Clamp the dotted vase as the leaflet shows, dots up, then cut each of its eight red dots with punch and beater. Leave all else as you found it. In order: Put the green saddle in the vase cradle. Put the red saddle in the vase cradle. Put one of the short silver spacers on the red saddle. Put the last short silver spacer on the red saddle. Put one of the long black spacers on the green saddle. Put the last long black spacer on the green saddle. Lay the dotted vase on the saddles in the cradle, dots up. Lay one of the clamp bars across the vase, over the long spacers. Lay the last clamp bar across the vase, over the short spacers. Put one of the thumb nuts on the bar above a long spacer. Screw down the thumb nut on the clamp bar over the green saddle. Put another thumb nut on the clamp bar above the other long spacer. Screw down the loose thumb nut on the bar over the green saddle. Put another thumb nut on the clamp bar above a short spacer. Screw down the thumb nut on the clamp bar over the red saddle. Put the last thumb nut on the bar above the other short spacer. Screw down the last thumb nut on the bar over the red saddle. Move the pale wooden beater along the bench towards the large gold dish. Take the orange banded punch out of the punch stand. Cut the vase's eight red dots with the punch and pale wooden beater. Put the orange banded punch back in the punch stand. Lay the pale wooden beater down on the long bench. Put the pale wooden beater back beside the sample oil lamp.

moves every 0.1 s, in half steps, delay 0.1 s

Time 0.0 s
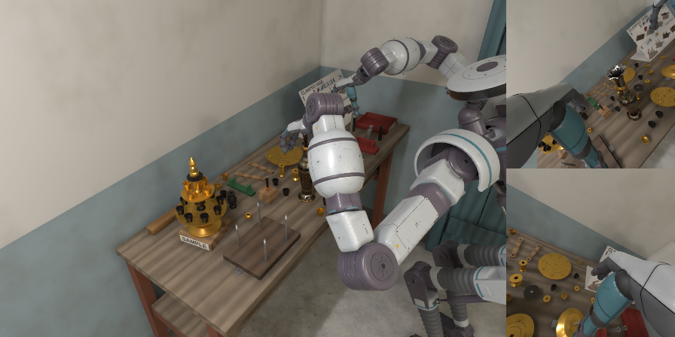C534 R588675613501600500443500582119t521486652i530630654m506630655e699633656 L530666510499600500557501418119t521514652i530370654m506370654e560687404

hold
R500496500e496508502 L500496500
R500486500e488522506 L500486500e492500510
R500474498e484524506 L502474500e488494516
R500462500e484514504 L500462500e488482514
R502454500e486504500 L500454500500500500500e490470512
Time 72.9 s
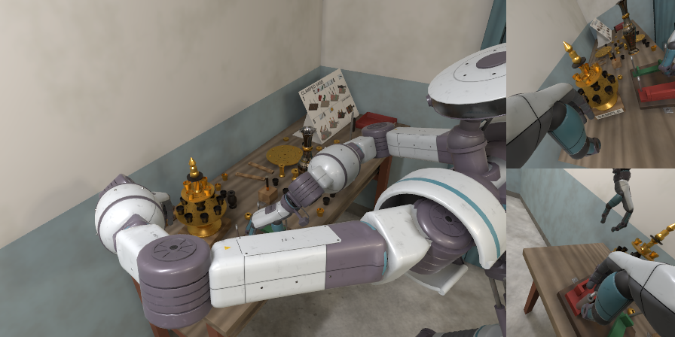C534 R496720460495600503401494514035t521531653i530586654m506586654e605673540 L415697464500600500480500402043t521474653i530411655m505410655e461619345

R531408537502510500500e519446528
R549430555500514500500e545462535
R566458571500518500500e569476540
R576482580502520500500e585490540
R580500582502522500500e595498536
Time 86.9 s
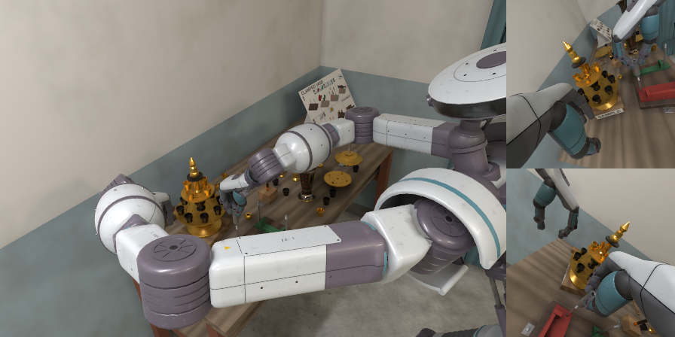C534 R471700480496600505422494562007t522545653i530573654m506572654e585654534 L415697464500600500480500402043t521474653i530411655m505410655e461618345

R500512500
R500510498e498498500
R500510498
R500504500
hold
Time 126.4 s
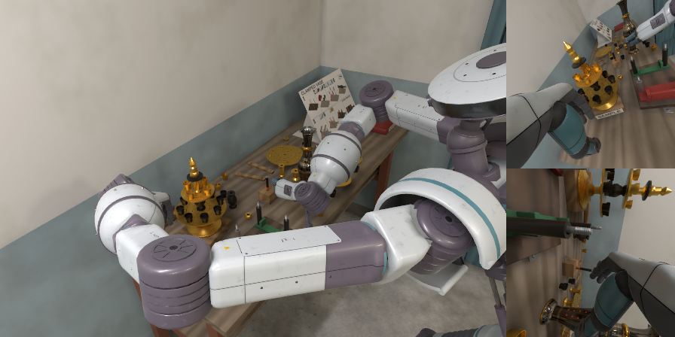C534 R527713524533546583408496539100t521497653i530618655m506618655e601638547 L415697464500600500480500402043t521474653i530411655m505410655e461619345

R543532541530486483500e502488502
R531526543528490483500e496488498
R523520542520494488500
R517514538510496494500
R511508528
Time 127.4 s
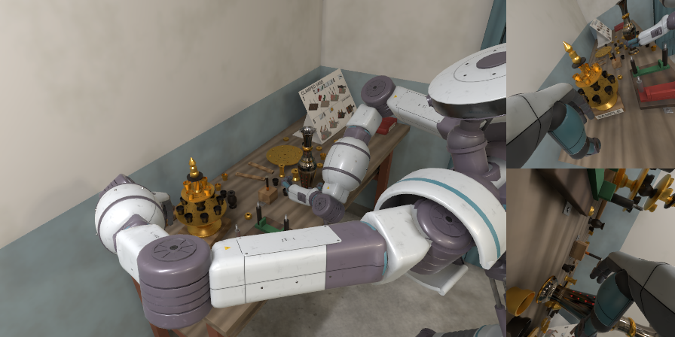C534 R537720538528521594404500528100t521497653i530618655m506618655e604635548 L415697464500600500480500402043t521474653i530411655m505410655e461619345

R505504524500504500500
R509508546500506500500e520498510
R513510556500506500500e526492513
R515510554e528490513
R517512552e534496515
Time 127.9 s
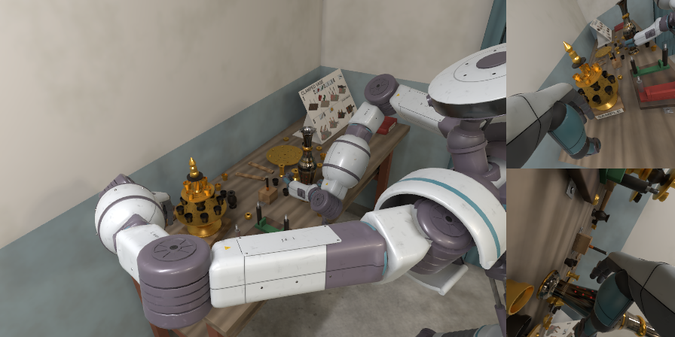C534 R539721547531521593405500532100t521497653i530618655m506618655e608634550 L415697464500600500480500402043t521474653i530411655m505410655e461619345

R517510552e546508519
R515510544e552524521
R513508534e552532519
R506504520e534522511
hold
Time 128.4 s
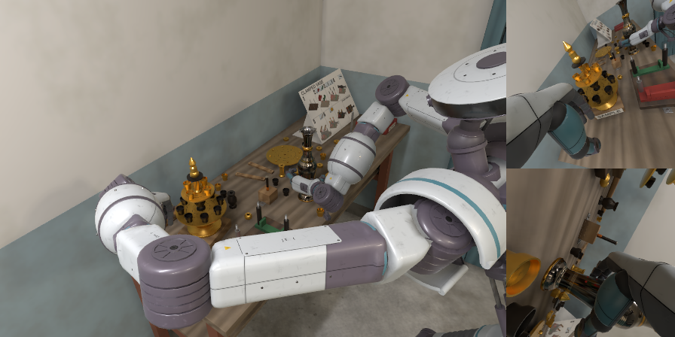C534 R542724558531521593405500532100t521497653i530618655m506618655e619638555 L415697464500600500480500402043t521474653i530411655m505410655e461619345

hold
Rt501502500m500498500
Rt501505500i500496500m500495500
hold
Rt500505500m500495500
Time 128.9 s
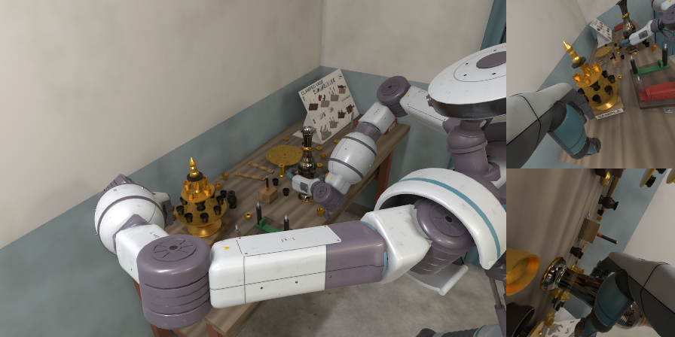C534 R542724559531521593405500532095t522501653i530616655m506615655e621639555 L415697464500600500480500402043t521474653i530411655m505410655e461618345

Rt500505500i500497500m500495500
Rt500505500i500497500m500495500
Rt500505500i500496500m500495500
Rt500505500i500496500m500495500
Rt500504500i500496500m500495500
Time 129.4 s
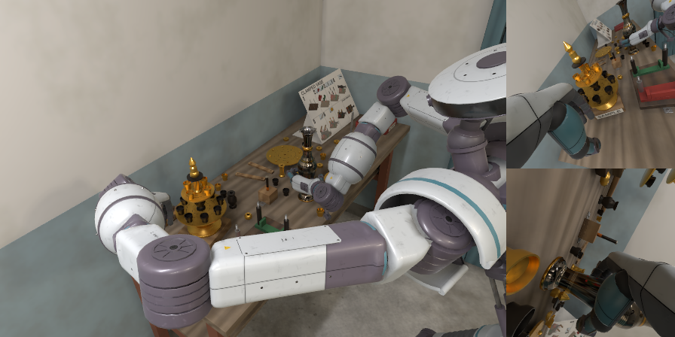C534 R542724559531521593405500532082t522508653i530611655m506608655e621639555 L415697464500600500480500402043t521474653i530411655m505410655e461618345

Rt500504500i500496500m500495500
Rt500504500i500496500m500495500
Rt500504500i500496500m500495500
Rt500504500i500496500m500495500
Rt500504500i500496500m500495500
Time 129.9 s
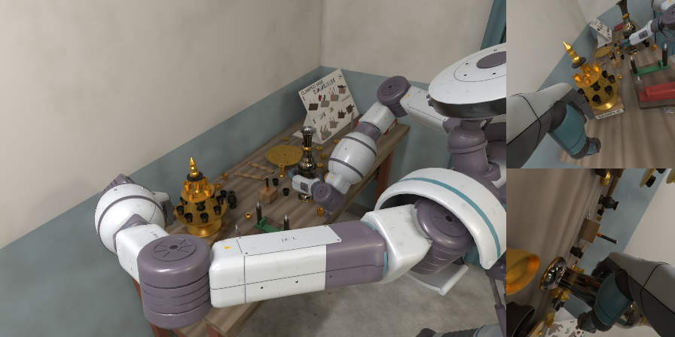C534 R542724559531521593405500532069t522513653i530605655m506600655e621639555 L415697464500600500480500402043t521474653i530411655m505410655e461618345

Rt500504500i500496500m500495500
Rt500504500i500495500m500495500
Rt500504500i500495500m500495500
Rt499504500i500495500m500495500
Rt499504500i500495500m500495500
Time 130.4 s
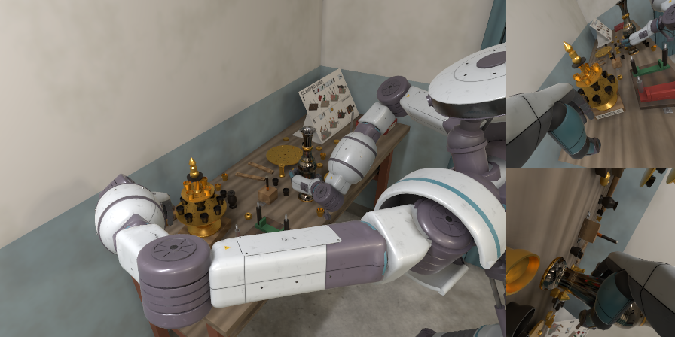C534 R542724559531521593405500532057t522518653i530599655m506593655e621639555 L415697464500600500480500402043t521474653i530411655m505410655e461618345

Rt500504500i500495500m500495500
Rt500504500i500494500m500495500
Rt500504500i500494500m499495500
Rt500504500i500494500m499495500
Rt500504500i500494500m500500499
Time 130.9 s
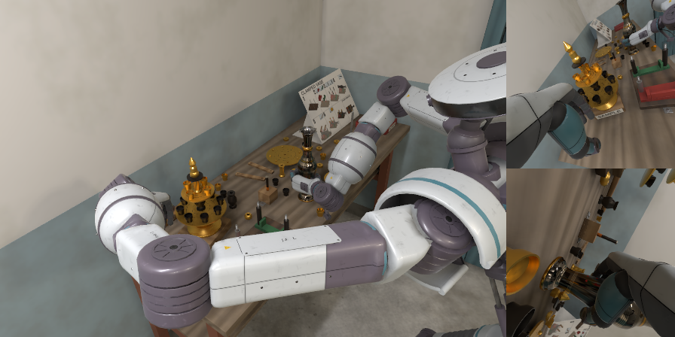C534 R542724559531521593405500532043t521525653i530590655m506586655e621639555 L415697464500600500480500402043t521474653i530411655m505410655e461618345

Rt500499500i500494500
Rt500501500i500499500m500499500
Rt501509498i500494498m500494499
Rt502520496i500488497m500491498
Rt502527494i500484496m500490497
hold
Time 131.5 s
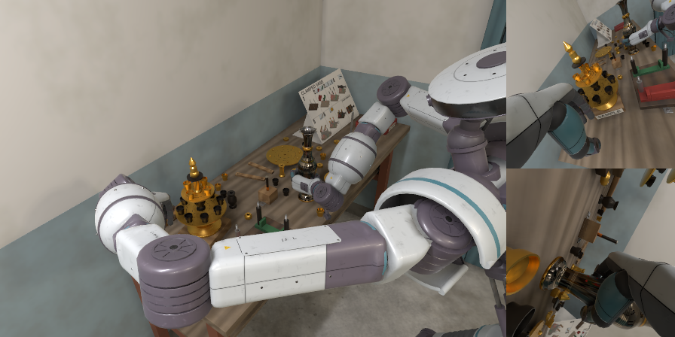C534 R542724559531521593405500532036t522528653i530585654m506583654e621639555 L415697464500600500480500402043t521474653i530411655m505410655e461618345

Ri499484496m500491498
Rm501492497
hold
R500496500
R500478500
R500458498
R496450492496500504500
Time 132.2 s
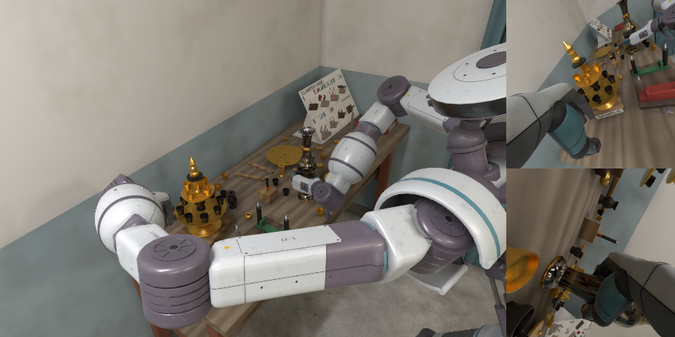C534 R542723559531521593405500532031t522531652i530584654m506581654e621638555 L415697464500600500480500402043t521474653i530411655m505410655e461619345

R494454484488502508500e512472504
R483456472480504512500
R475458457472504517500
R469464445468504521500
R467466443468506521500e504502502
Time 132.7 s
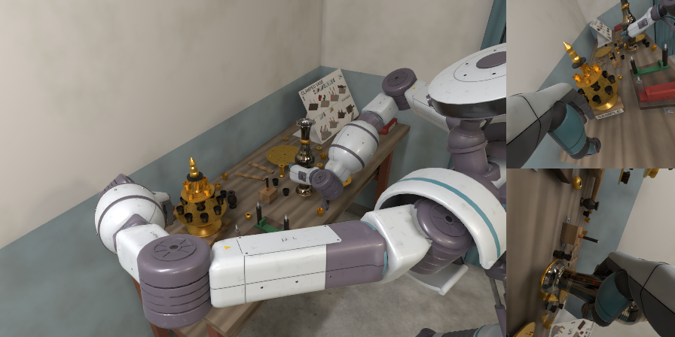C534 R539712553530535589406497534029t522532652i530584654m506580653e625633556 L415697464500600500480500402043t521474653i530411655m505410655e461619345

R467470441468506521500e498506500
R463472439468504523500e496510498
R463478439468504523500e496516498
R463476441468504521500e494516498
R465482439468504521500e494522498
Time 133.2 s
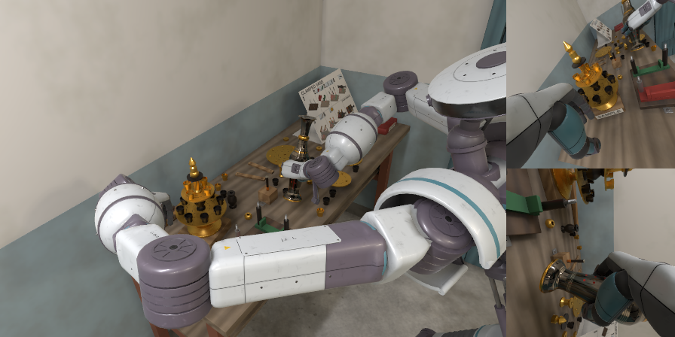C534 R529706537524564573409489540030t522532652i530584654m506580653e625635556 L415697464500600500480500402043t521474653i530411655m505410655e461618345

R463482439468504523500e492524496
R461482437468504523500e488524494
R461486437468504523500e488528494
R459488439468502523500e488532492
R459490439468502521500e488534492
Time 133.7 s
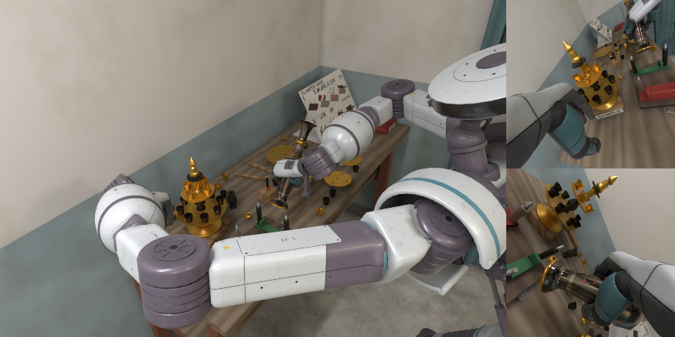C534 R519703519512586550414484548030t522532652i530584654m506580653e622642555 L415697464500600500480500402043t521474653i530411655m505410655e461619345

R459492441468502521500e488536492
R457492439468504523500e488538490
R455494439468504523500e486542488
R455494439468502523500e488542488
R457500441468502523500e488548486
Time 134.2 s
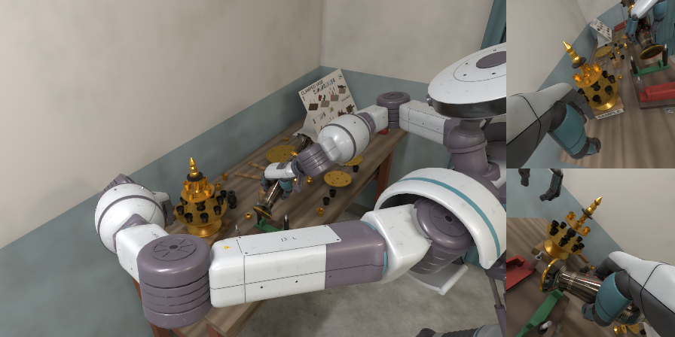C534 R506702502495597524418483555030t521532652i530584654m506580653e618651552 L415697465500600500480500402043t521474653i530411655m505410655e461618345

R455500443470502523500e488548484
R457504447472502521500e490548482
R463506455474500519500e494546484
R477516470482500512500e502538490
R492524486492500506500e504530494
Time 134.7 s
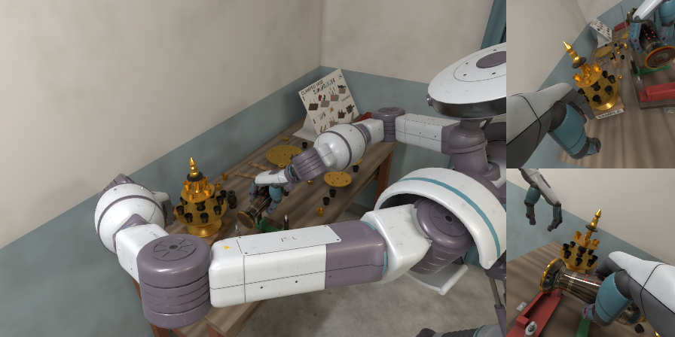C534 R494703486477597498423483561030t521532652i530584654m506580654e614664548 L414697464500600500480500402043t521474653i530411655m505410655e461618345

R498514498e504512498
Re504504500
hold
R502496500500500500500
R502502498
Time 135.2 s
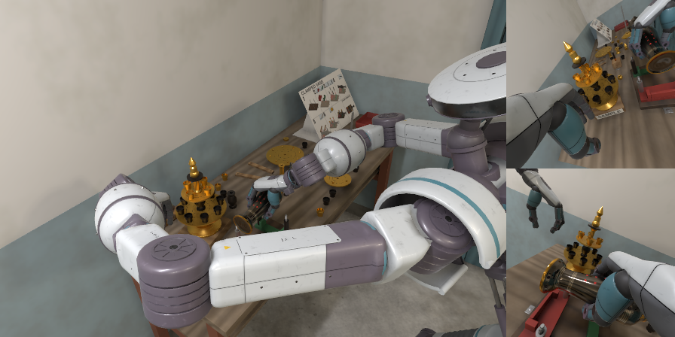C534 R492706485474596494423484562030t521532652i530584654m506580654e615668547 L415697464500600500480500402043t521474653i530411655m505410655e461618345

R502522498496500502500
R504546496492502506500e520538496
R504566496492502506500e524546491
R504572496494502504500t504520495i500483495m500495498e522546490
R502572498e518542488
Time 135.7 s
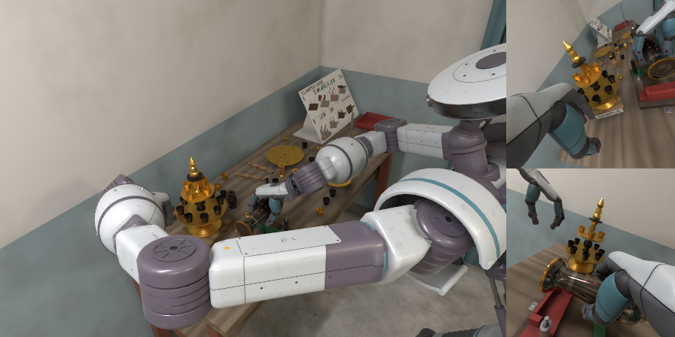C534 R493715484472595490424484563030t521532652i530584654m506580654e619675546 L415698464500600500480500402043t521474653i530411655m505410655e461619345

R502568500e514538488
R502554500e510526492
R502540500e506518494
R500518500e502510496
R502504500e500502500
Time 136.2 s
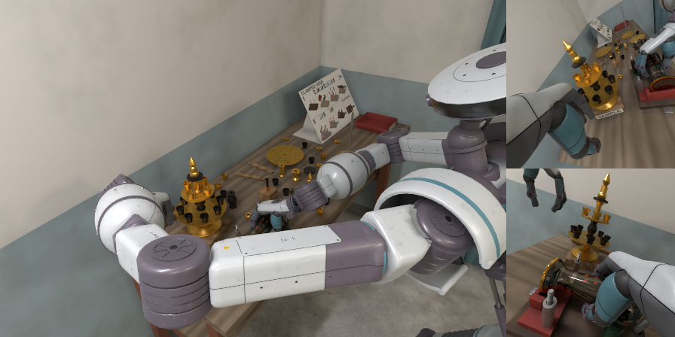C534 R493732483471595489425484564029t521532652i530583653m506580654e622684543 L415697464500600500480500402043t521474653i530411655m505410655e461619345

Re500498500
hold
hold
hold
R500500500
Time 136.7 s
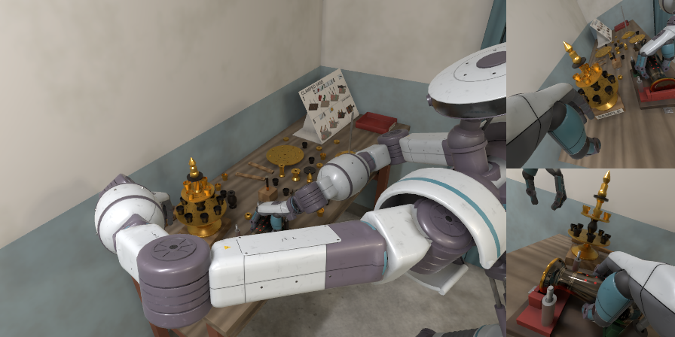C534 R493733483471595489425484564029t521532652i530583653m506580654e622685543 L415697464500600500480500402043t521474653i530411655m505410655e461618345

R500502500
R500504500
R502502500
R502504500t505520495i499484496
R502504500
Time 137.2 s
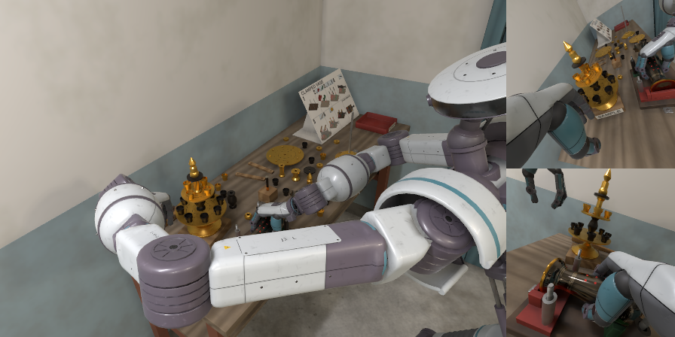C534 R493734483471595489425484564029t521532652i530583653m506580654e622685543 L415697464500600500480500402043t521474653i530411655m505410655e461618345

R500504500
R500506500
R500496500
hold
hold
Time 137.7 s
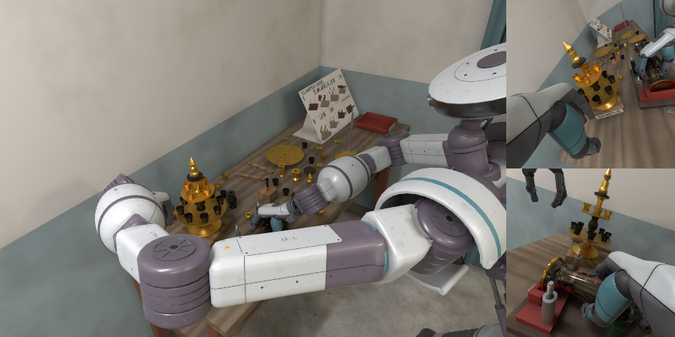C534 R493735483471595489425484564029t522533652i530583654m506580654e623686542 L415697464500600500480500402043t521474653i530411655m505410655e461618345

hold
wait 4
R500500498t502518496i500485496
Rt501508499i500493499m500498500
Rt500499500i500500501m500501500
R502498500i500501500
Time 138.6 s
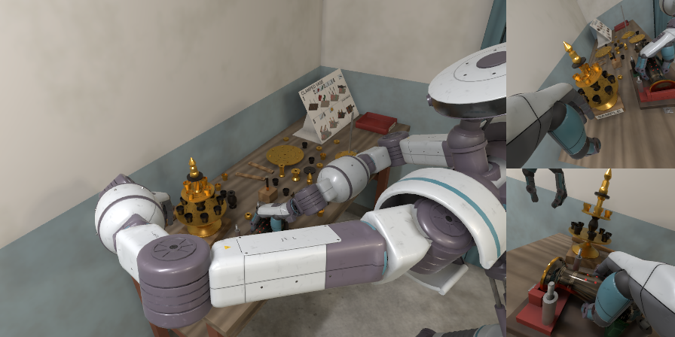C534 R493735483470595489425484564029t522532652i530584654m506580654e623686542 L415697464500600500480500402043t521474653i530411655m505410655e461618345

hold
Rt501501499i500500499m500501499
Rt501499500i500501500m500502500
Rt500494500i500505500m500507500
Rt500488501i500511500m500512500
R500500500t499484501i500514500m500518500
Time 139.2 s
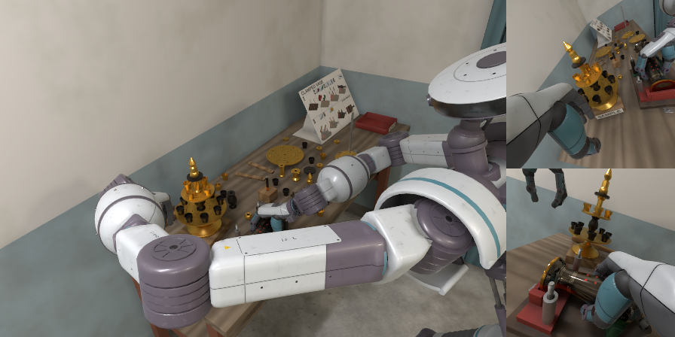C534 R493735483471595489425484564035t523529652i530587654m506583654e623686542 L415697464500600500480500402043t521474653i530411655m505410655e461618345

Rt499485501i500513500m500516500
Rt499487501i500511501m500514501
Ri500508501m500509501
Rt500496500m500505500
Rt501500500
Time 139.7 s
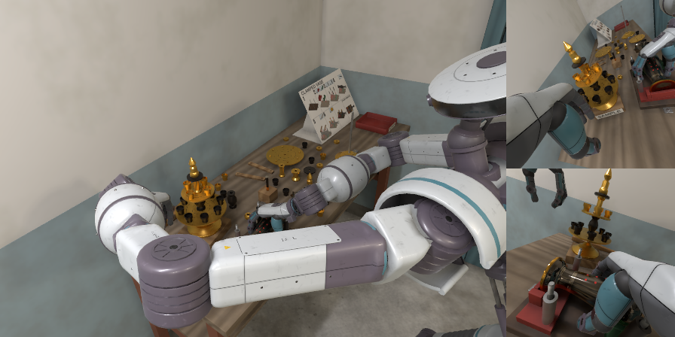C534 R493735483471595489425484564075t521509653i530605655m506605654e623686542 L415697464500600500480500402043t521474653i530411655m505410655e461618345

Rt500501500
hold
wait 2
R500498500
R500496500
R500494500
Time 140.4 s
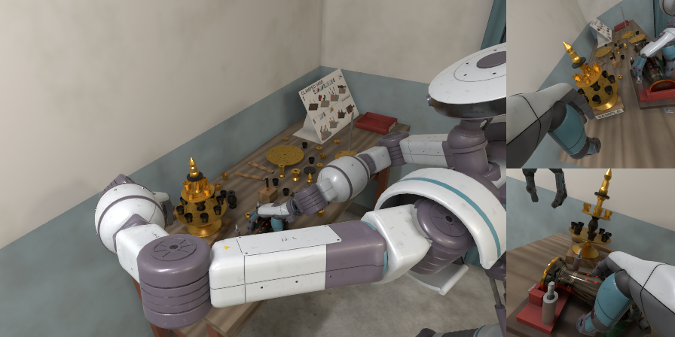C534 R493735483471595489425484564080t521508653i530608655m506608654e623686542 L415697464500600500480500402043t521474653i530411655m505410655e461618345

R500492500
R500482500
R500470500
R500450500e492474510
R500434500e488462514
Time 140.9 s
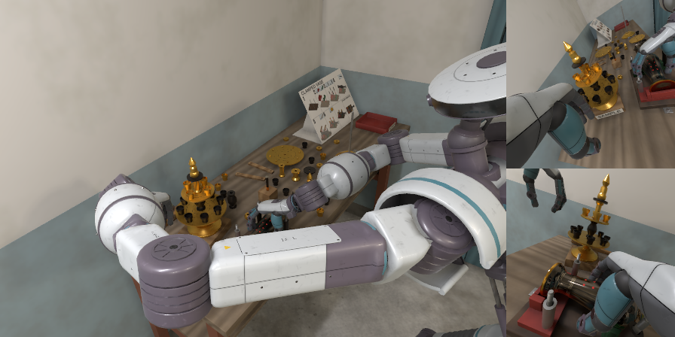C534 R493730483471595489425484564080t521508653i530608655m506608654e622685543 L415697464500600500480500402043t521474653i530411655m505410655e461618345

R498422500e486458514
R498420500e486458512
R500420500500500500500e486458512
R500426498e486460512
R500440500e488468508
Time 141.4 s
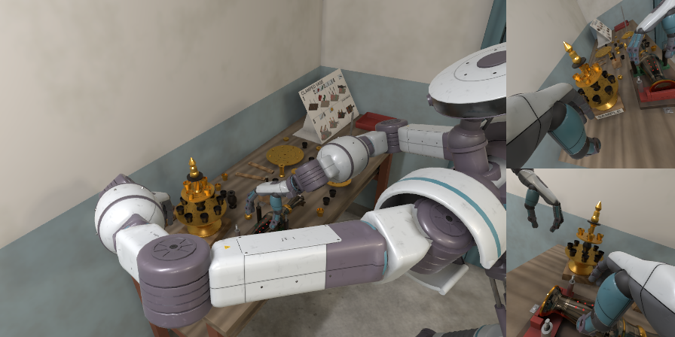C534 R493709483470595489425484564080t521508653i530608655m506608654e619674546 L415697464500600500480500402043t521474653i530411655m505410655e461618345

R500456500e492476506
R500474500
R500490500
hold
hold
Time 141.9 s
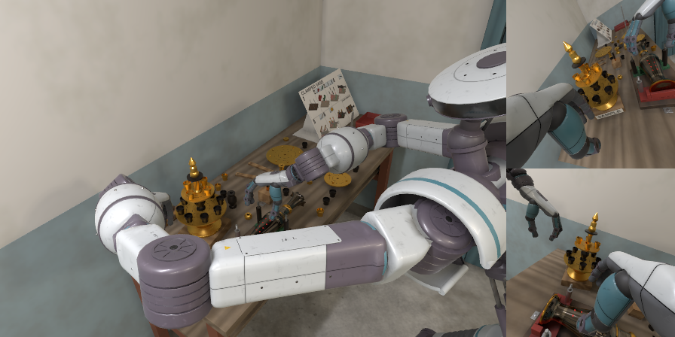C534 R493701483470595489425484564080t521508653i530608655m506608654e617669548 L415697464500600500480500402043t521474653i530411655m505410655e461618345

hold
B503497504
B511491514
B520483526
B528476536
B533471542
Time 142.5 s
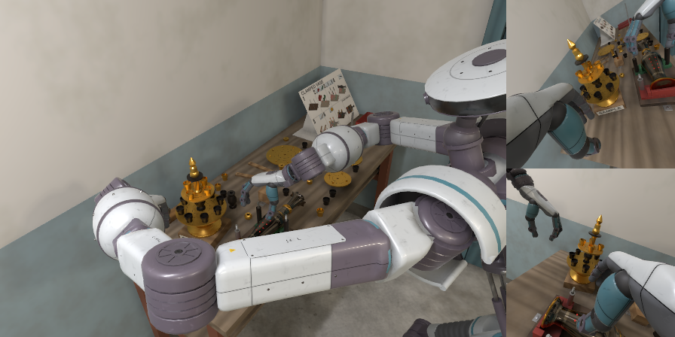C534 R489701483471595488422484560080t521508653i530608655m506608654e611669553 L412697460500600500485500401043t521474653i530411655m505410655e463618344

B535470544
B533472542
B527477535
B519484525
B509492512
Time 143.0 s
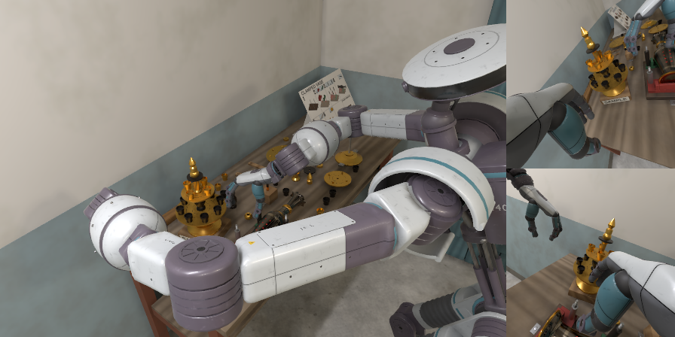C534 R477701485473595483414484548080t521508653i530608655m506608654e588669571 L404697451500600500500500400043t521474653i530411655m505410655e473618342

hold
hold
hold
hold
hold
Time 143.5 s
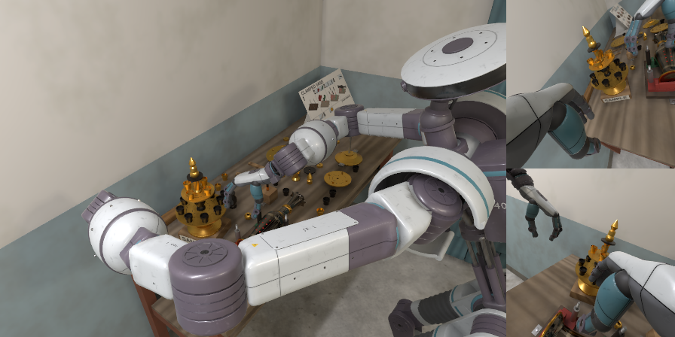C534 R477701484473595483413484547080t521508653i530608655m506608654e585669573 L404697449500600500501500400043t521474653i530411655m505410655e474618342

hold
hold
hold
hold
hold
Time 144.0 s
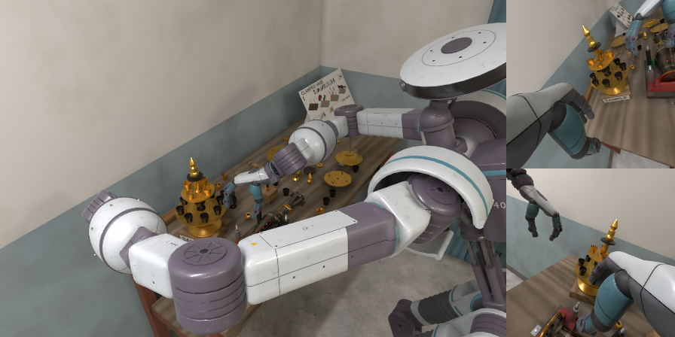C534 R476701484473595483413484547080t521508653i530608655m506608654e585669573 L404697449500600500501500400043t521474653i530411655m505410655e474618342

hold
Rt500497500i498504500m500490498
Rt500490500i496511500m500465483
Rt500485500i493517499m501452461
Rt500484499i493516498m502461450
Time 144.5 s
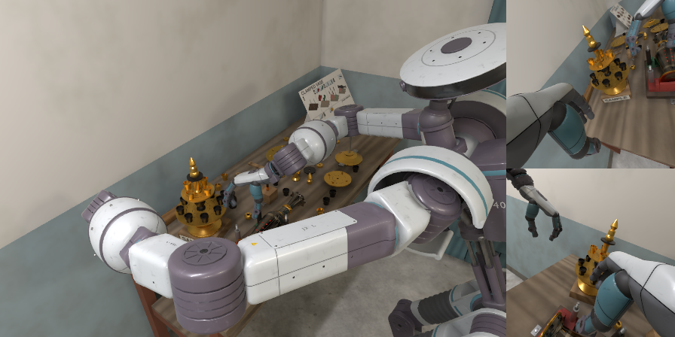C534 R476701484473595483413484547078t521502654i527616655m506585645e585669573 L404697449500600500501500400043t521474653i530411655m505410655e474618342

Rt500487498i495510497m502479457
hold
Rm501498490
hold
R500498506500502500500t500508501i500498500m500500498
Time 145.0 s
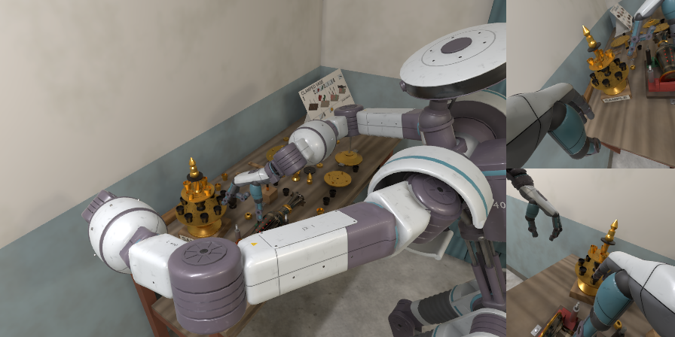C534 R476701484473595483413484547082t521487652i521625654m508554595e585669573 L404697449500600500501500400043t521474653i530411655m505410655e474618342

R499496526500510498500t500511501i500494500
R495496550500520496500t500514501i500492500
R494502574500530494500t500512501i500492499e510494510
R494510592500536492500t500511500i500492499e514494512
R494518600500538492500t500511500i500491500e516498510
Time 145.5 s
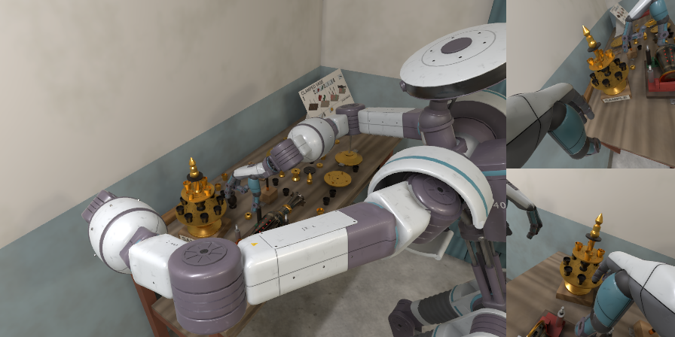C534 R476701496474596487422487561061t521502653i521613655m508554593e586668574 L404697449500600500501500400043t521474653i530411655m505410655e474619342

R494522602500538492500t500510497i500490496e514502508
R494526602502538492500t501511491i501489491e512504506
R494528602502538492500t502511484i502490486e510504504
R494530602500540492500t503510483i503491484e508504502
R496534602500540492500t501507488i502491489e506506502
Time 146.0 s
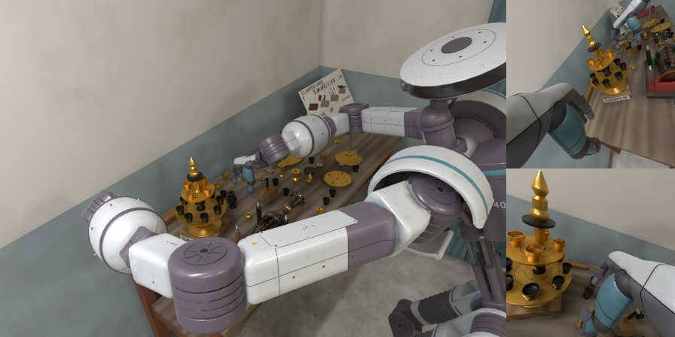C534 R474707524478597495446492584035t523520642i523596643m508554593e590669577 L404697449500600500501500400043t521474653i530411655m505410655e474618342

R496534604500538492500t501507495i502491495e502508500
R496534604502538492500t500506498i501491499e500506498
R496536604502538492500t500508500i501495500e496506494
R494536604500538492500t500498500i500498499e490506492
R494540604500538490500t500498500i500499500e486506490
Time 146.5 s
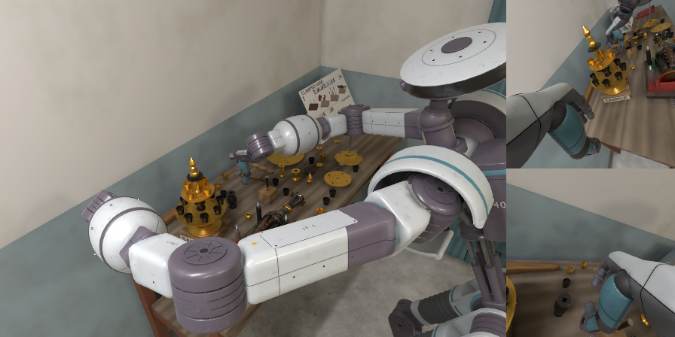C534 R474717552485599501479496598018t524530634i526584635m508554593e591671576 L404697449500600500501500400043t521474653i530411655m505410655e474618342

R494538604500538492500t500500499e482504488
R494538604500538492500t500504499e478502484
R494540604500538492500t500505500e472504481
R494540604500538492500t500502500i500497499m500500499e463502477
R492540602500538492500t500499500i500500499m501500500e457500473
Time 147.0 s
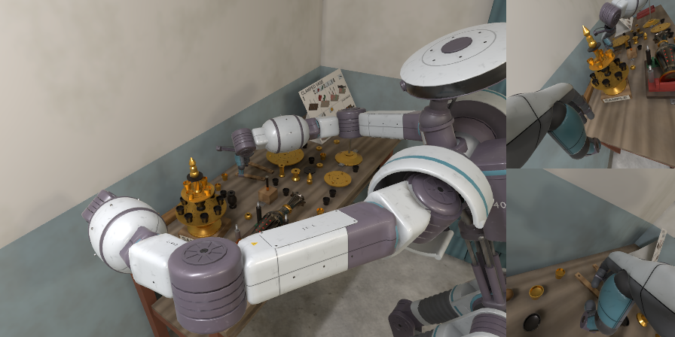C534 R472727580494600502514499599016t524532633i526583635m508554593e587672573 L404697449500600500501500400043t521474653i530411655m505410655e474618342

R492536596502536492500t500499500i500500499m500500501e451496467
R494534578502530492500t500501500i500501500m500500501e451496465
R493528548502520496500i500501501
R496526522502510498500
R498514506
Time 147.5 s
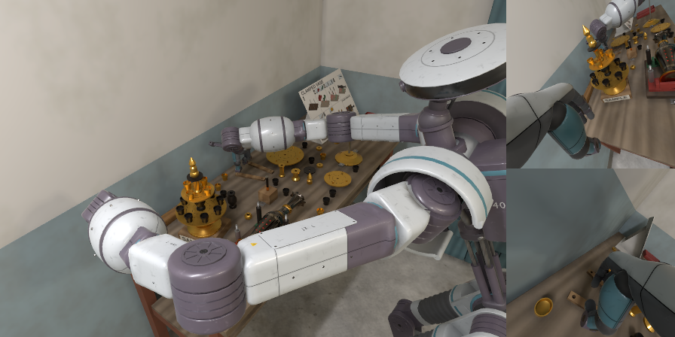C534 R471736599501600502538498592016t524533633i526583635m509554593e575671565 L404697449500600500501500400043t521474653i530411655m505410655e474619342

hold
hold
hold
R498516500500498500500
R496532498502496500500
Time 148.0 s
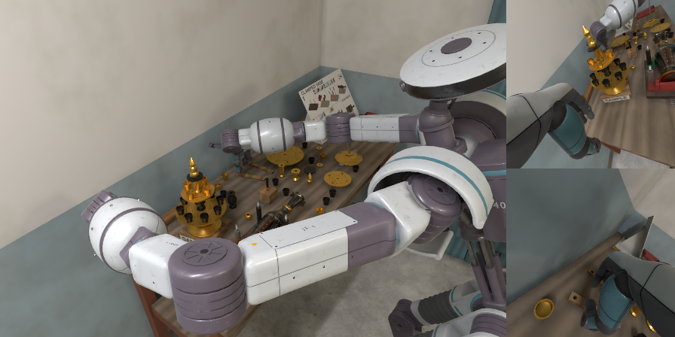C534 R471738600501600503539497592016t524533633i526583635m509554593e574672564 L404697449500600500501500400043t521474653i530411655m505410655e474619342

R496542498
R498542498
R498536498
R500526500
R500512500
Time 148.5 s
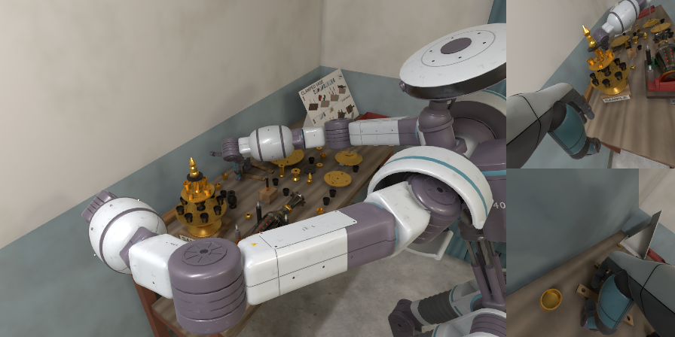C534 R470748600502600503538496592016t524533633i526583635m509554593e573676561 L404697449500600500501500400043t521474653i530411655m505410655e474619342

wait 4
R500502500
R500504500
hold
R500504500t500503500i500496500
Rt500505500i501495500
hold
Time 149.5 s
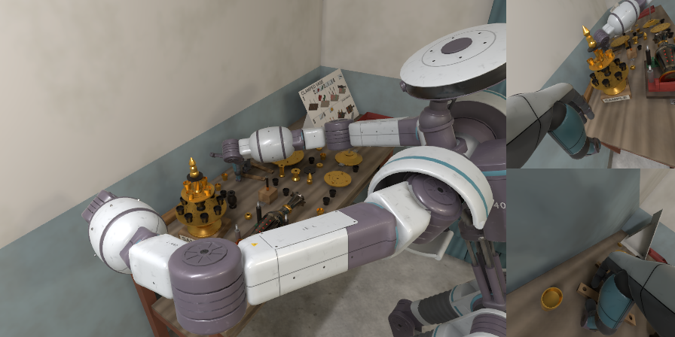C534 R470749600501600504538496592015t524533633i526583635m509554593e573677560 L404697449500600500501500400043t521474653i530411655m505410655e474619342

Ri501495500
R500504500i500495500
hold
Rt500497500i499500500
Rt500500499i500498499m500500498
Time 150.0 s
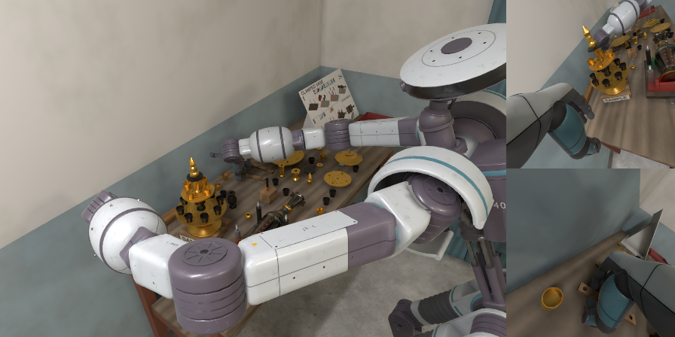C534 R470749600501600504538496592007t524538633i527576635m509554593e573677560 L404697449500600500501500400043t521474653i530411655m505410655e474619342

Rt501504498i501496498m500499496
Rt501507498i501494497
Rm500500496
Rt500507498i501493498m500500496
Rm500500496
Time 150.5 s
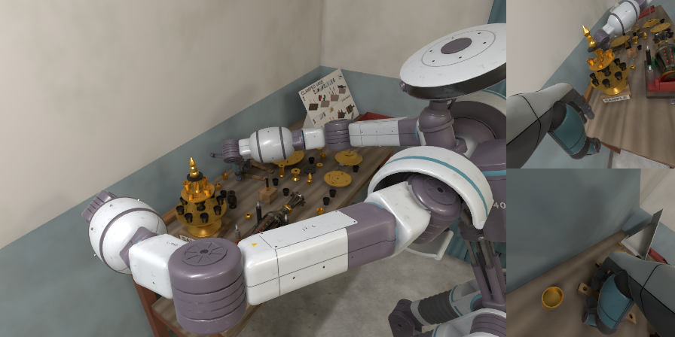C534 R470749599501600503538496593005t525538632i527574634m509554589e573677560 L404697449500600500501500400043t521474653i530411655m505410655e474619342

Rm500500496
Rt500508498m500500496
R500494500500498500500t501508498m500500496
R500480500500496500500
R500470498500488500500m500501497
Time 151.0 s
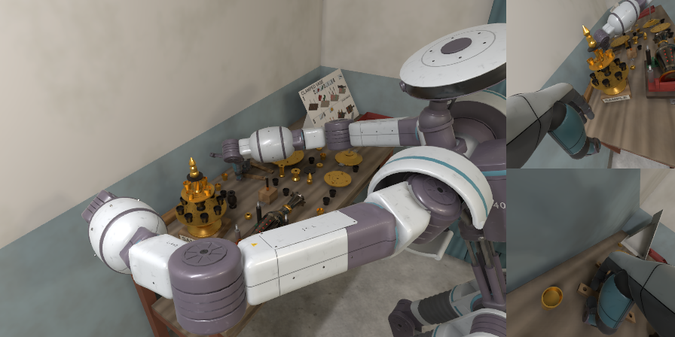C534 R471748599501600504537496593005t524539633i527574635m509554582e573677561 L404697449500600500501500400043t521474653i530411655m505410655e474619342

R500472490498476500500
R504476480498468500500
R505474472498464500500t501507497m500501498
R505470466500462500500e545488539
R505470460498462500500e545484537
